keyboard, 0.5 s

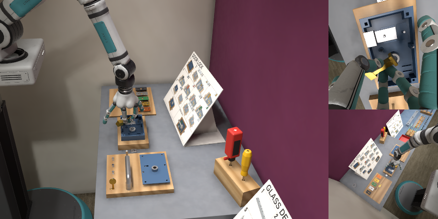R -148 801 1261, -2 99 13, 51 12 -85, 6, tips 0 -12 146, 89 -29 145, 6 9 147, -6 9 146, -89 -29 145. Base. Camera 1713, 1 51 86, 100 -2 0

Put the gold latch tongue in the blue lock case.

> d11 f14 s39 e21 j3 x6 ring -1 -1 0
